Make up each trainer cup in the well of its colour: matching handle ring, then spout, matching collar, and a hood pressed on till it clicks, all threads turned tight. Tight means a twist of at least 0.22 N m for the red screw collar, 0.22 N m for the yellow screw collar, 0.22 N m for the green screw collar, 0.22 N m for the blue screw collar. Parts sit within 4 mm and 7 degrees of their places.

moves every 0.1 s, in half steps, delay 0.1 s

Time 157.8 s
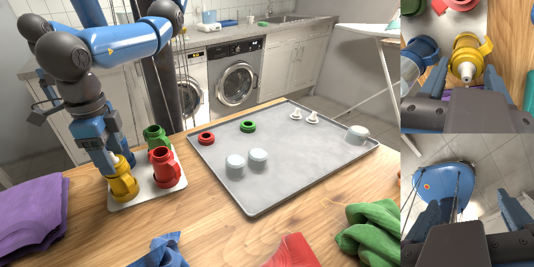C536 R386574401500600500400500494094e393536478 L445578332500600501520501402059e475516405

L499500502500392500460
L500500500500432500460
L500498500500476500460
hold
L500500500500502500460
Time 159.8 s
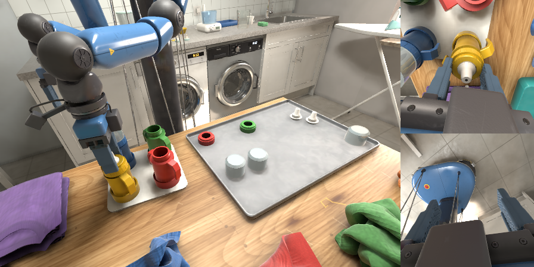C536 R386574402500600500400500494094e393536478 L444578332500600500514500401048e475516406

L501514503500618500500
L501514503501618498500
L501514503501618498500
L501514503503618499500
L503514504503618499500
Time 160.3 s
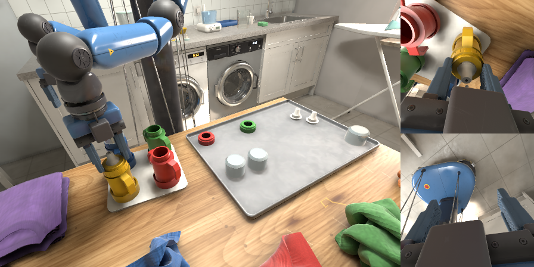C536 R386574402500600500400500494094e393536478 L444578332500600499424500435048e475516406

L503514504500618500500
L503514504500618500500
L503514504501618498500
L503514504501618498500
L503514504501618498500
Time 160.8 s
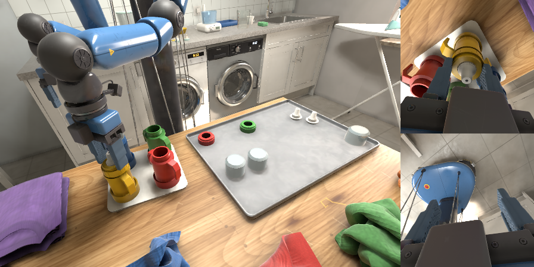C536 R386574402500600500400500494094e393536478 L444579332500600499414500550048e475516406

L503514504501618498500
L503514504501618498500
L504514502501618498500
L504514502501618498500
L503514504501616498500
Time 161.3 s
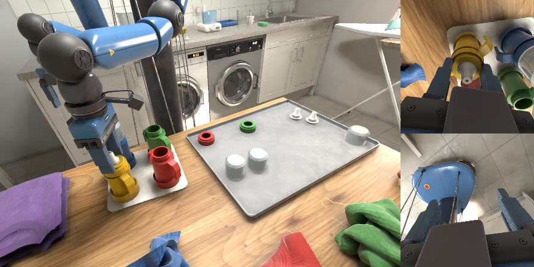C536 R386574402500600500400500494094e393536478 L444579332499600500508500600048e475516406

L503512504498616499500
L504512502500618500500
L502514501501618498500
L502514501500618500500
L504512502500610500500
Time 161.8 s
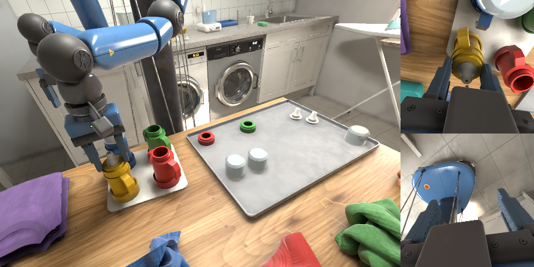C536 R386574402500600500400500494094e393536478 L444579332500600500593500537048e475516405

L502506501500568500500
L502500501500524500511
L500498500
hold
hold
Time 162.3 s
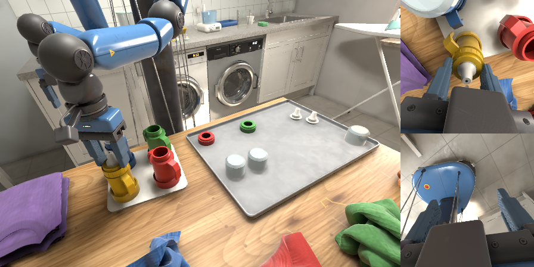C536 R386574401500600500400500494094e393536478 L445579332500600500599500485048e475517406

hold
L500500500
L500500500500492500500
L500500500500456500500
L500500500500418500500
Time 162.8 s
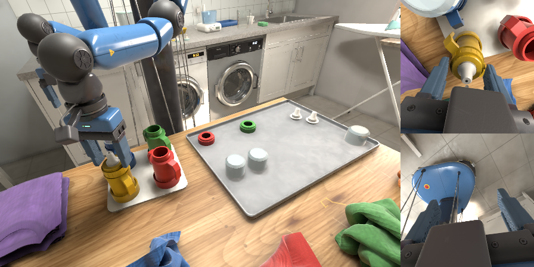C536 R386574401500600500400500494094e393536478 L444579332500600500599500488059e475517406

L500500500500400500500
L500500500500396500500
L500500500500396500500
L500500500500396500500
L500500500500396500500
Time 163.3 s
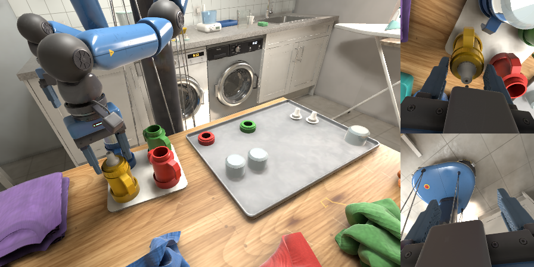C536 R386574401500600500400500494094e393536478 L444579332500600500571500571059e475516406

L502498501500402500460
L502498501500440500460
L500500500500480500460
hold
L500500500500500500460
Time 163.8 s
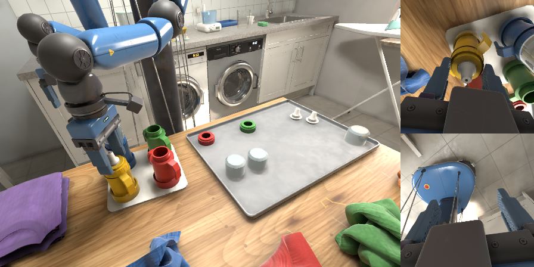C536 R386574401500600500400500494094e393536478 L445579332500600500512500599053e475517406

L500500500500500500490
L499502502500500500490
L501514503500500500490
L502526505
L503538506
L502546508
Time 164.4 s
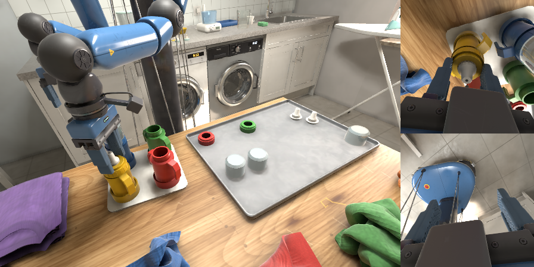C536 R386574402500600500400500493094e393536478 L445579332500600499511501599048e475516406

L502548508
hold
hold
L504548509503530499500
L502548508503560499500
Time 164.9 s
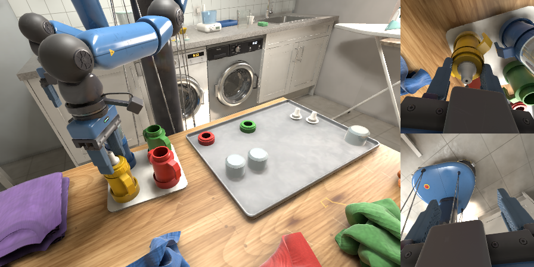C536 R386574402500600500400500493094e393536479 L445579332500600499514501599048e475516405

L502548508503570499500
L502548508501570498500
L502548508503570499500
L502548508502572501500
L504548509502572501500
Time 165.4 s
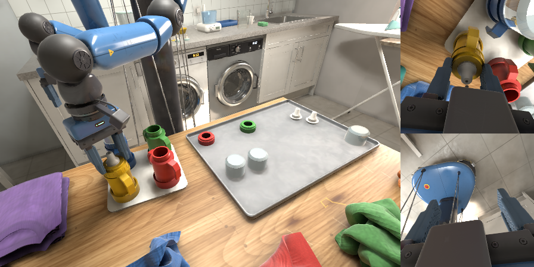C536 R386574402500600500400500494094e393536478 L444579332500600499571501570048e475516405

L504548509503572499500
L504548509504572500500
L504548509504572500500
L505548507504572500500
L507548508504568500500
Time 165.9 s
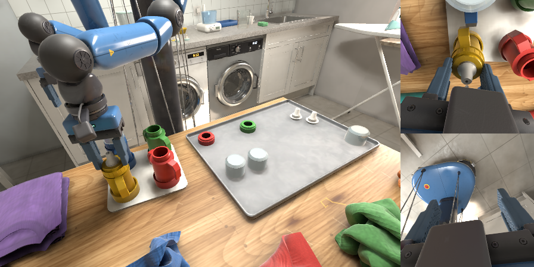C536 R386574402500600500400500494094e393536478 L444579332500600498599500511048e475516405

L507548508503544499500
hold
hold
L504524505
L504504502505500498500
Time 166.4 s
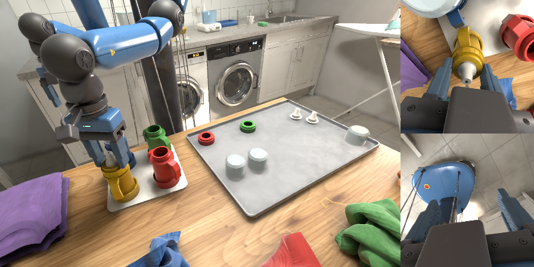C536 R386574402500600500400500494094e393536478 L444579332499600497599500486048e475516406

L502500501505484498500
L502498501503470499500
L503498504500478500500
L500500504500492500518
L499500502
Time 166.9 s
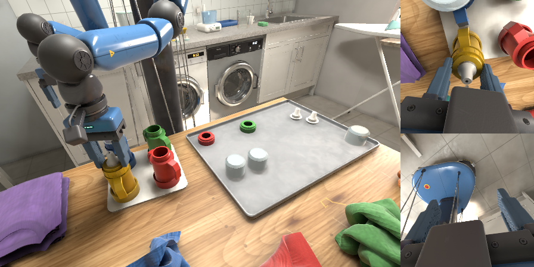C536 R386574401500600500400500494094e393536478 L445579332500600500600500501048e475517406

hold
hold
hold
hold
L502496501
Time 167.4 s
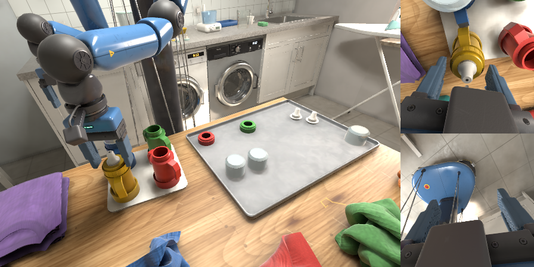C536 R386574401500600500400500494094e393536478 L444579332500600500600500501066e475516406

L504478502500498500500
L508458502500496500505
L519442503500492500500
L535438507500484500500
L559464513500474500500
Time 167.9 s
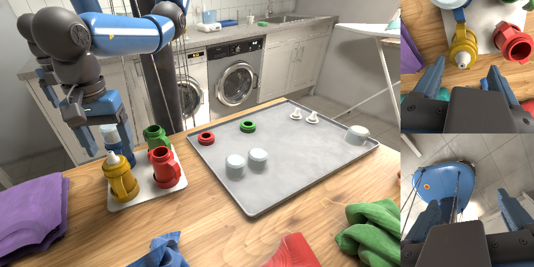C536 R386574401500600500400500494094e393536478 L448569332500600499600500506071e476518407

L579496517500464500500
L593520520503458499500
L599534519503456499500
L599538519500456500500
L598540520500454500500
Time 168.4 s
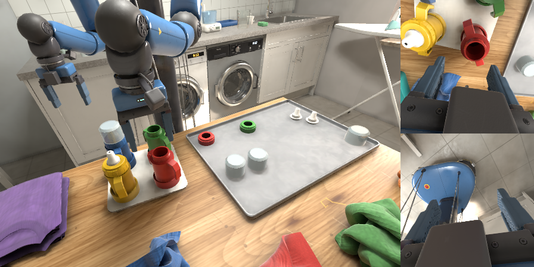C536 R386574401500600500400500494094e393536478 L471571337500600500591500542071e487525413

L596540519501454498500
L596540519501456498500
L596542519498458499500
L595544521500456500500
L596542519500456500500
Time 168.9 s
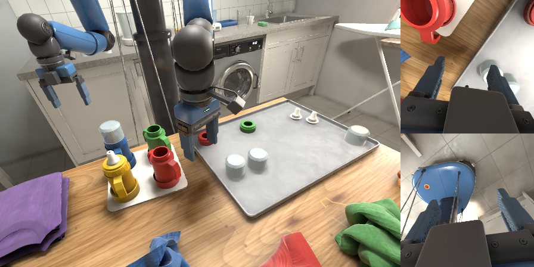C536 R386574401500600500400500494094e393536478 L498582343500600500565501576071e497530422

L590542518501460498500
L569534514501468498500
L546526511499478497500
L524512506498490499500
hold
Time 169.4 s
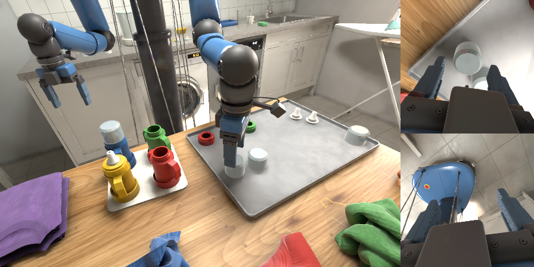C536 R386574401500600500400500494094e393536478 L517592347500600500539500592071e504532426

hold
L498500499
L498502499
L498510499
L498518499
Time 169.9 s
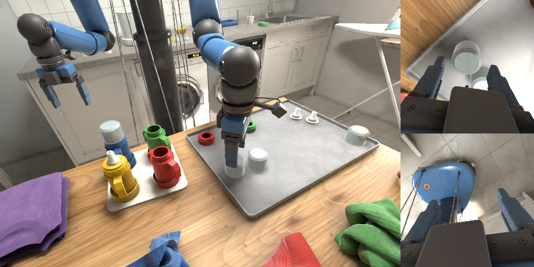C536 R386574401500600500400500494094e393536478 L517592347500600500539500592071e504532426

L500526500
L500530500
L500530500
L500526500
L499518502
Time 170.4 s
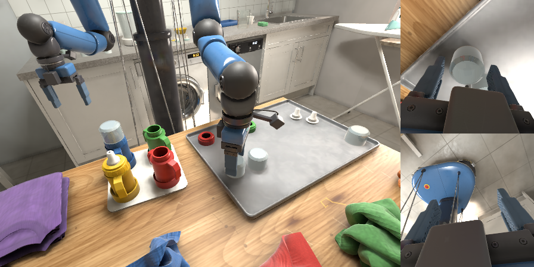C536 R386574401500600500400500494094e393536478 L517600347500600500539500592071e504531425

L500508500501500498477
L500504500
L500502500
hold
hold
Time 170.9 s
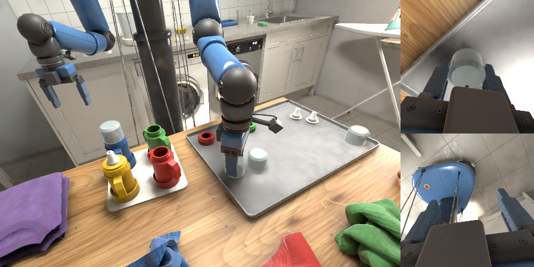C536 R386574401500600500400500494094e393536478 L517602346501600500539500592053e504531425

hold
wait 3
L500480500
L496456500499498502500
L475434496499492502500
L455424492502484501500
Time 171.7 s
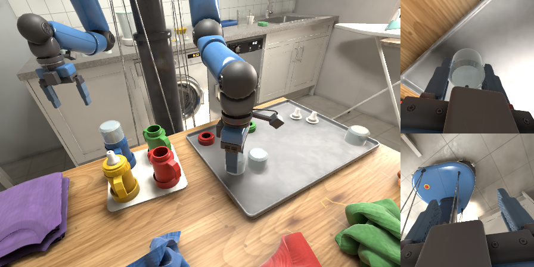C536 R386574401500600500400500494094e393536478 L517597346500600499538500592052e504532426

L432428487503476499500
L416438483500470500500
L408446481500468500500
L405450479502466501500
L404454481502466501500
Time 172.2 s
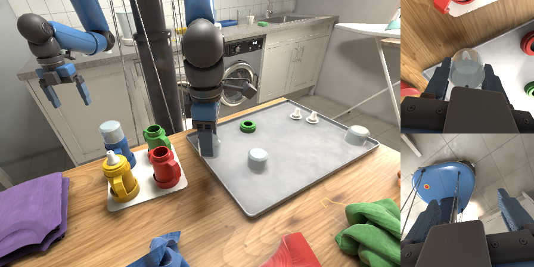C536 R386574401500600500400500494094e393536478 L498579343501600500516500599052e498530422

L404458481499466502500
L401460481499466502500
L401462481500464500500
L402464480500464500500
L402468480501466503500
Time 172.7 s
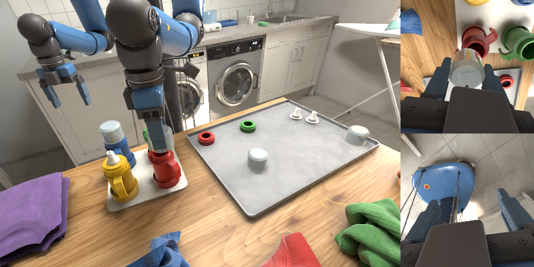C536 R386574401500600500400500494094e393536478 L471567337501600500482500598052e487525414

L404472481499466502500
L412480483499468502500
L438508489495478504500
L465538497488486505500
L488552505479494509500
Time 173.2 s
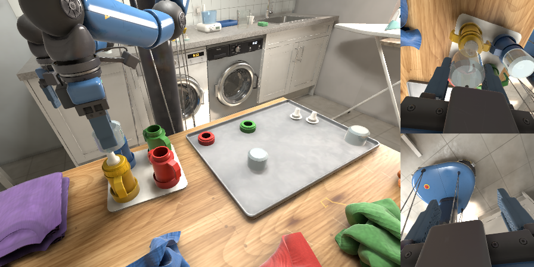C536 R385574401500600500400500494094e393536478 L447562332500600499454501589052e476517406

L501548507476498512500
L505526507483500507500
L503508504
hold
L498500499500500500500
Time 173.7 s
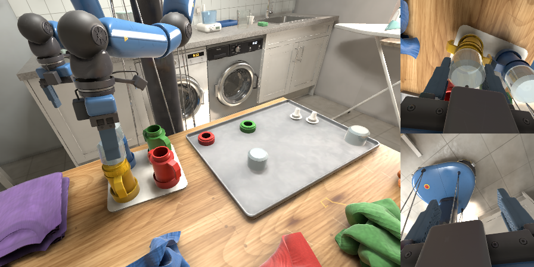C536 R386574402500600500400500494094e393536478 L445572334494598484451511587053e479525416

hold
L502500501
L503504504
L503508504
L499506497
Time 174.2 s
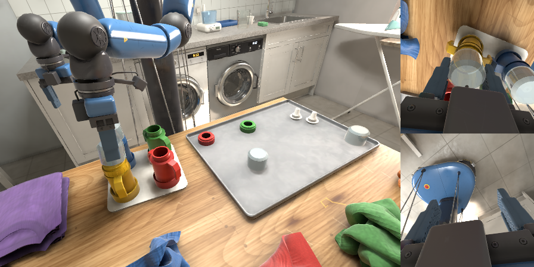C536 R386574401500600500400500494094e393536478 L445572334494598484451511587054e479525416

L496502491500500500490
L496500491
L497500496503500499500
L499502497509500496500
L499504497517500493500
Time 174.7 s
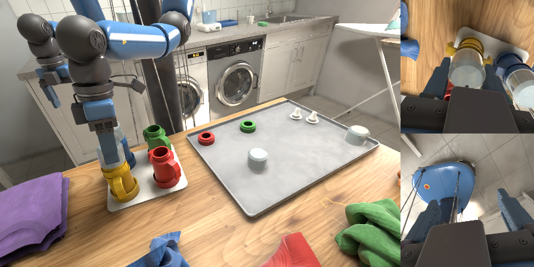C536 R386574401500600500400500494094e393536478 L445573332494599485451510587054e479524415

L499506497520500492500
L499508497518500492500
L500508500512500495500
L501510503
L503518504
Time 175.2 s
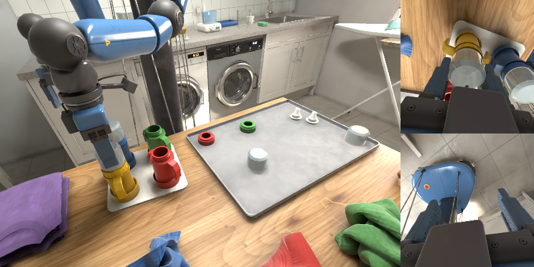C536 R386574402500600500400500494094e393536478 L444574332500600500452500588053e475516405

L504528505
L504538505
L504544505
L503532504499500497490
L503532504500500500490
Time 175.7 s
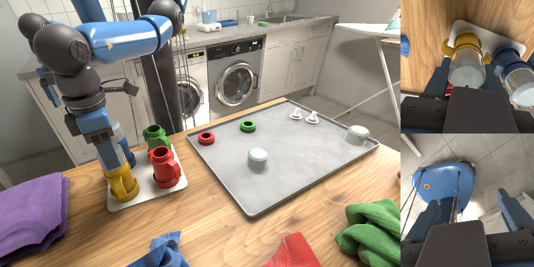C536 R386574402500600500400500494094e393536479 L444576332500600500451500587053e475516405

L504532502502500501490
hold
hold
hold
L502516501
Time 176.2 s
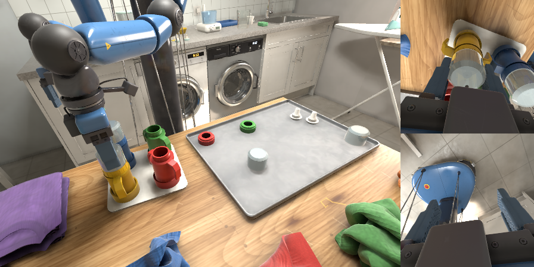C536 R386574402500600500400500494094e393536478 L444576332501600500451500587053e475516405

L501502498499500502518
L501500498
L501496498
L501496503500500500500
L498492504
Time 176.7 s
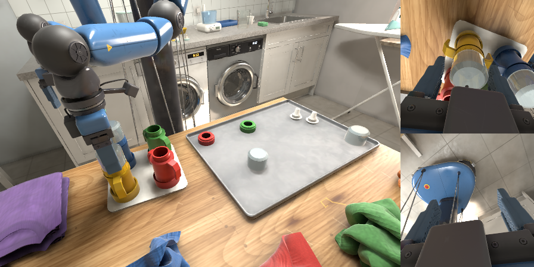C536 R386574401500600500400500494094e393536478 L445576332500600500451500587071e475517406

L499476502
L501458498
L506444501
L516438508502498501461
L541460524502492501500
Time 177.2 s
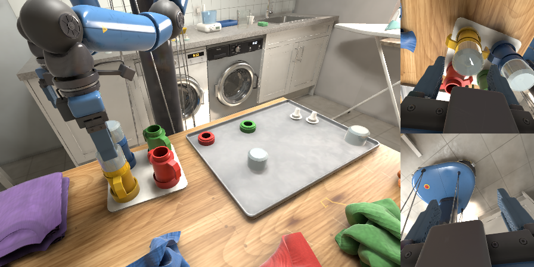C536 R386574401500600500400500494094e393536478 L445566333500600500451500587071e475517406

L568490538500488500500
L586512548500484500500
L593518552500482500500
L594522553500482500500
L594522553501482498500
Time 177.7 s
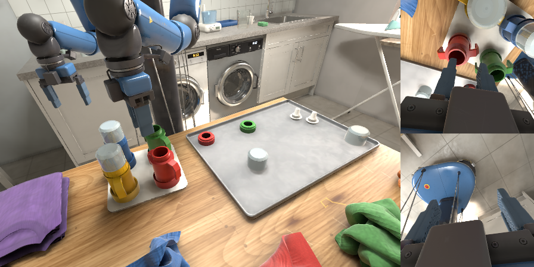C536 R386574402500600500400500494094e393536478 L466565344499600499440500580032e485526417

L594520553503484499500
L592520553503484499500
L592520553501482498500
L594520553501482498500
L594520553500482500500
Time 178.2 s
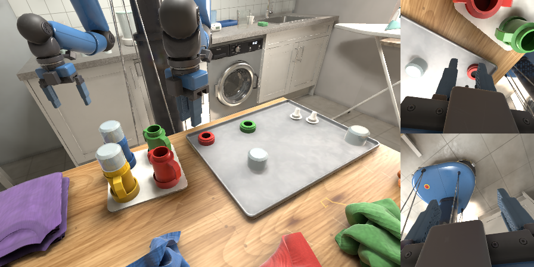C536 R386574401500600500400500494094e393536478 L492570359499600500427500569032e496535433

L593520552500482500500
L593520552501484498500
L593520552501484498500
L594520553501482498500
L593520552501482498500
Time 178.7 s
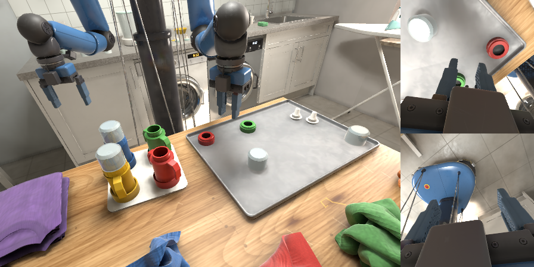C536 R386574401500600500400500494094e393536478 L518576373499600500417499556032e501538447

L594520550501482498500
L595520551499482497500
L594520553501482498500
L594520553501484498500
L595520551501484498500
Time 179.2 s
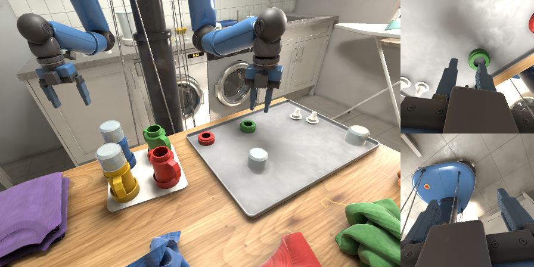C536 R386574401500600500400500494094e393536478 L541581386499600500409499542032e503539454

L595520551501482498500
L595518551501482498500
L595518551501482498500
L594520550501484498500
L588522547501484498500
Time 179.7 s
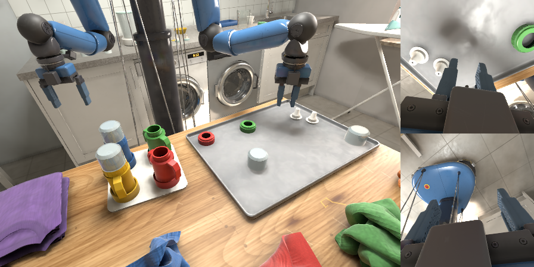C536 R386574401500600500400500494094e393536478 L570587402499600500403499525032e508538453

L572522536501488498500
L547522523501492498500
L523514512
hold
hold
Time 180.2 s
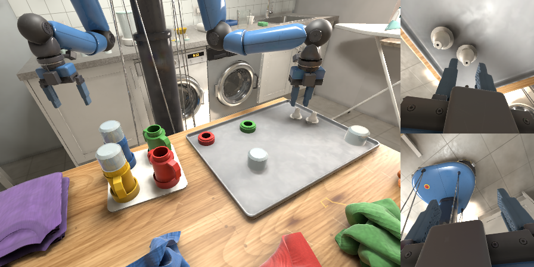C536 R386574401500600500400500494094e393536478 L584592410499600500401499517032e515537451

hold
L501508498
L501518498
L501522498498498499500
L498520499
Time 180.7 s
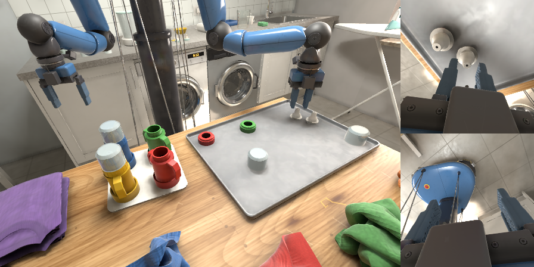C536 R386574401500600500400500494094e393536478 L584594409500600500401500517032e516537451

L500516500500500500500
L500514500
L500512500
L500508500500500500468
L500504500
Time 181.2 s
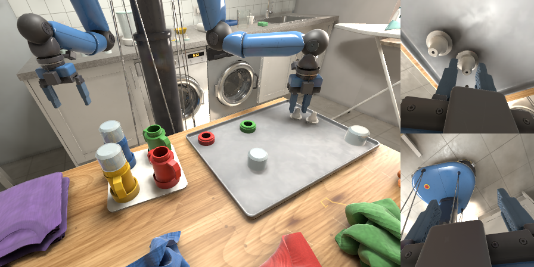C536 R386574401500600500400500494094e393536478 L583598409500600500401500516032e515537451

L500502500
hold
hold
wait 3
R500494500 L500494500
R500482500e500482500 L500482500e499482502
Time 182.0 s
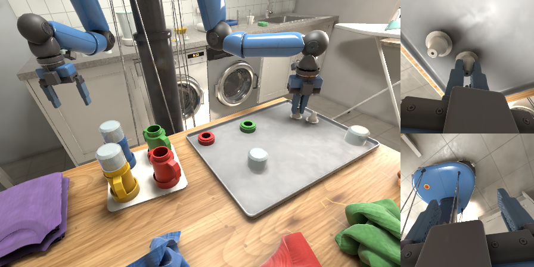C536 R386574401500600500400500494094e393536478 L583599409500600500401500516015e516537451

R500468500e500464500 L500468500e499464502
R500460500e499456502 L500460500e500456500
R499466502e499462502 L499464502e499464502
R499480502e499478502 L499478502e499478502
hold
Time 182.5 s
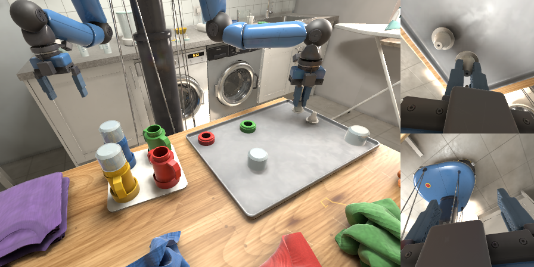C536 R386566401500600500400500493094e393528478 L583591409500600500401500516015e515529451

hold
R501498498
hold
hold
L492482498500498500500
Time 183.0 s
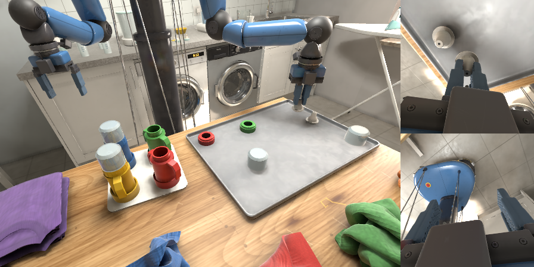C536 R386565401500600500400500494094e393527478 L583590409500600500401500516015e515528451

L480464491500496500500
L460452486500492500500
L439448479500488500500
L419462473500484500500
L406482468499480502500
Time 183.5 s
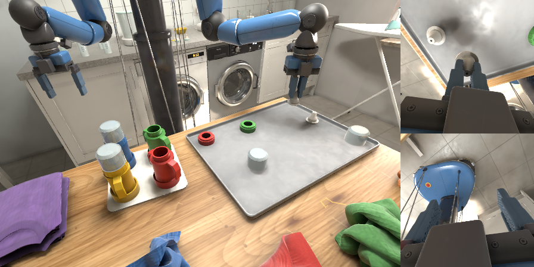C536 R386565401500600500400500494094e393527478 L575580406500600500401500510015e510529453

L402490466499478502500
L402492466499480502500
L402492466499480502500
L400492467499478502500
L400492467499478502500
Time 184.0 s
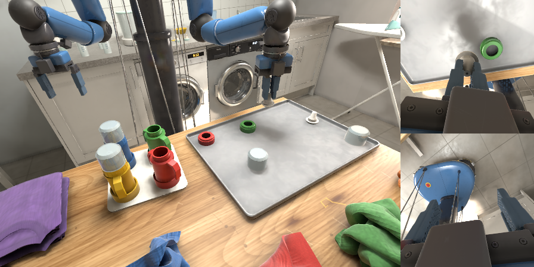C536 R386565401500600500400500494094e393527478 L549576397501600500400501491015e500530460

L401492465499480502500
L401492465499480502500
L402492466501480503500
L402492466501478503500
L402492466499478502500
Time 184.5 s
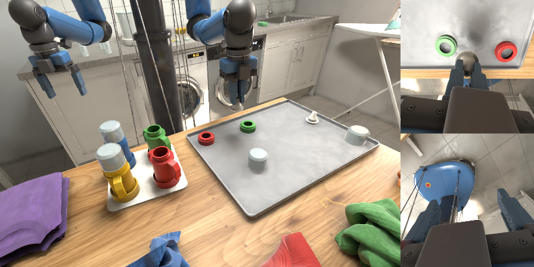C536 R386565401500600500400500494094e393527478 L521574388501600500404501471015e498530463

L401492465499480502500
L401490465499480502500
L402490466492478502500
L402490466484478505500
L402488468479480509500
